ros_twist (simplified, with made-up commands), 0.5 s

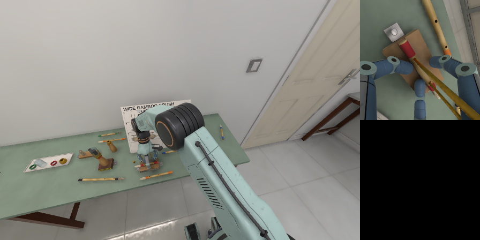R 410 295 31, -39 1 -92, -48 85 21, 29, tips 0 -21 132, 22 13 146, -18 11 132. Base. Camera 54 192 698, 70 -16 -70, -22 -98 0

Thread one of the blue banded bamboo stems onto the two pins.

twist: {linear: {x: 0.101, y: -0.015, z: 0.116}, angular: {x: -0.02, y: -0.07, z: -0.05}}
gripper: {position: 0.029}
thumb: {thumb_x: 0.000, thumb_y: 0.000, thumb_z: 0.000}
index: {index_x: 0.001, index_y: 0.002, index_z: 0.000}
middle: {middle_x: 0.000, middle_y: 0.000, middle_z: 0.000}
cmd_vel: {linear: {x: 0.000, y: 0.000}, angular: {z: 0.000}}
